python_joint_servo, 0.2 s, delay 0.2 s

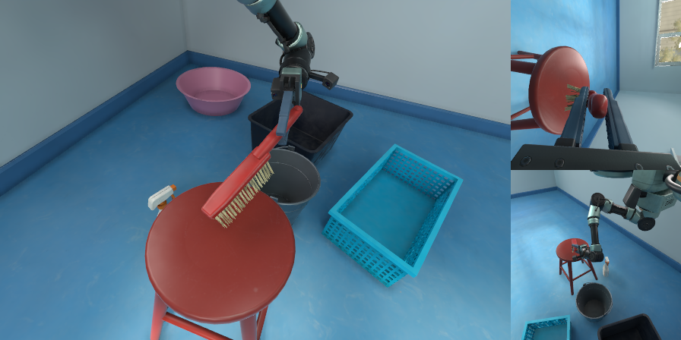R joints 47 110 -123 116 -121 113 71, 443 -226 603, 11 -93 -35, -15 -37 92, 22. Torso joints 165. Camera 484 -605 882, -15 68 -71, 95 31 9
arm.servo_j([0.828, 1.914, -2.149, 2.030, -2.113, 1.965, 1.238])
arm.gripper.move(0.022)
torso.move(0.165)

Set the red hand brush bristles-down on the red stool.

arm.servo_j([0.739, 1.753, -2.424, 1.771, -2.252, 1.975, 1.191])
arm.gripper.move(0.001)
